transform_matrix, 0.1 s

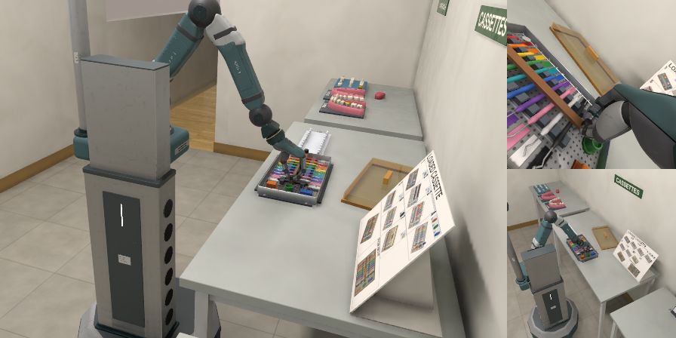R 122 -487 55, 1 -5 -100, 9 -99 5, 9, tips 15 34 124, 22 59 126, 3 57 126. Base. Camera -1188 -692 656, 88 23 -41, 28 -96 7
matrix: 0.996 0.093 0.008 0.122 0.093 -0.994 -0.050 -0.487 0.003 0.050 -0.999 0.055; gripper: 0.009; thumb: 0.015 0.034 0.124; index: 0.022 0.059 0.126; middle: 0.003 0.057 0.126
base: 0.000 0.000 0.000

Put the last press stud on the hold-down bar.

matrix: 0.996 0.093 0.009 0.123 0.094 -0.994 -0.049 -0.487 0.004 0.050 -0.999 0.052; gripper: 0.000; thumb: 0.016 0.045 0.121; index: 0.021 0.053 0.124; middle: 0.005 0.052 0.124
